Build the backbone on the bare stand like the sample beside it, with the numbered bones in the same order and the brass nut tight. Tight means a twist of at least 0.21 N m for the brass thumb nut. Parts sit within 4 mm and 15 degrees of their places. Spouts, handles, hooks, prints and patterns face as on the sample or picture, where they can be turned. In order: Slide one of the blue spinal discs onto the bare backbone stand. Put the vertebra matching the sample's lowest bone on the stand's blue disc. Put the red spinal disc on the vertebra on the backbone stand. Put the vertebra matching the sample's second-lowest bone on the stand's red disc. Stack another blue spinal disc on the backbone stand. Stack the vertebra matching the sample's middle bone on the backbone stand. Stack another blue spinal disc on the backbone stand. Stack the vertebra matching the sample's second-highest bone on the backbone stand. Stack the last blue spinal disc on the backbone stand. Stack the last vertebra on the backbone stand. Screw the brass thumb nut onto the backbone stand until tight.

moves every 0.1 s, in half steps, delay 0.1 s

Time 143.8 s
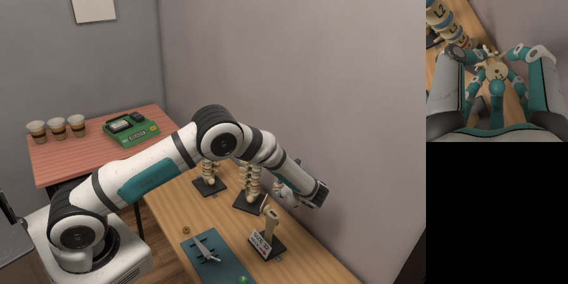C534 R565692464494565576557564449042t500461647i537488647m514523655r512483593l474493655e497586393

R468400502502530499500
R463406509503534497500
R461416519503534497500
R459422525502534499500
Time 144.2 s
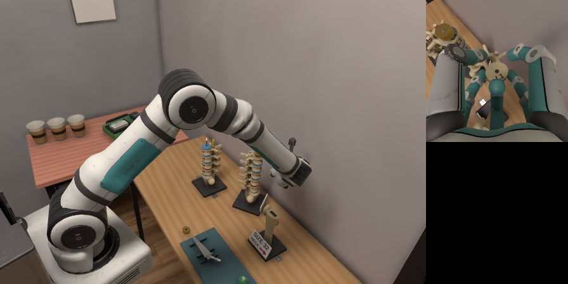C534 R559671465512564576545565438042t500461647i537488647m514523655r512483593l474493655e482565390

R453430538500536500500
R447438545498536501500
R439450554497534503500
R431462561495534504500
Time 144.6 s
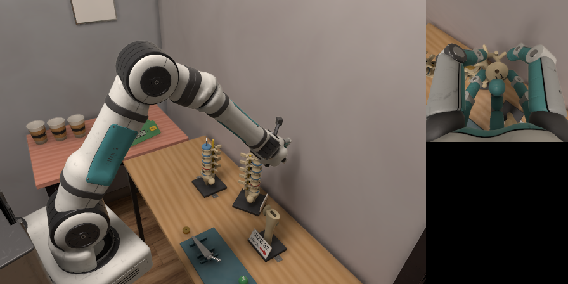C534 R549657474532564570527564428042t500461647i537488647m514523655r512483593l474493655e464552391

R425474566493532503500
R419484568493530503500
R417490569494528502500
R417494569494528502500
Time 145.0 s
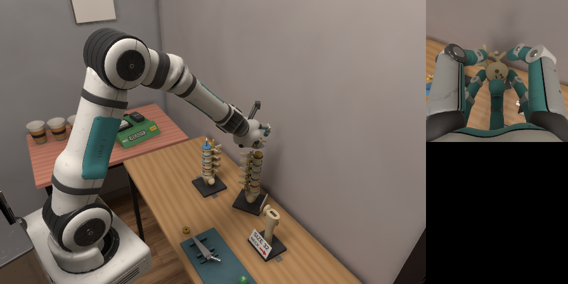C534 R533653488545568557508561421042t500461647i537488647m514523655r512483593l474493655e450546394

R419496568494528499500
R419498568496530498500
R419500568500530497500
R417502566502530496500
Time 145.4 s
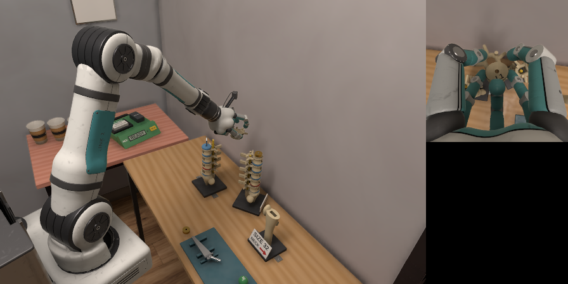C534 R515652503556570544490558419042t500461647i537488647m514523655r512483593l474493655e442547402

R416502565501530494500
R415504563502530493500
R415508561504530492500
R416514555502532490500
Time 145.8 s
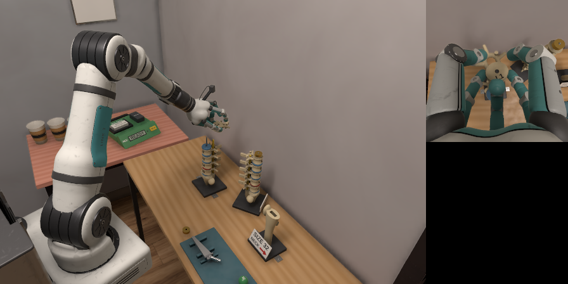C534 R497653517568567531475560424042t500461647i537488647m514523655r512483593l474493655e435552415

R417522546502532490500
R421528536504530489500
R451520509502524490500
R482508487502516493500
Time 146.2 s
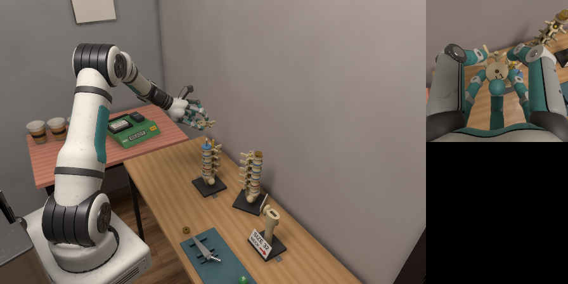C534 R480659527578561515463564433042t500461647i537488647m514523655r512483593l474493655e427563430

R501500482502506496500
hold
R500498497500500500500
hold
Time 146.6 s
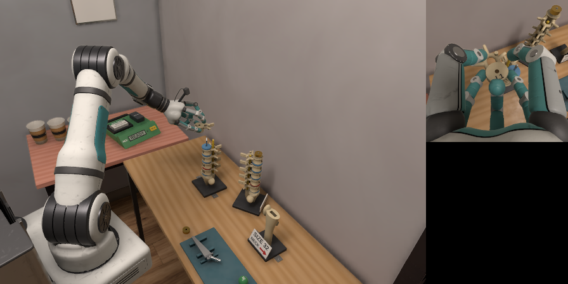C534 R480659524580559512462566435042t500461647i537488647m514523655r512483593l474493655e425565432

hold
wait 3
R502498496
R503498495
hold
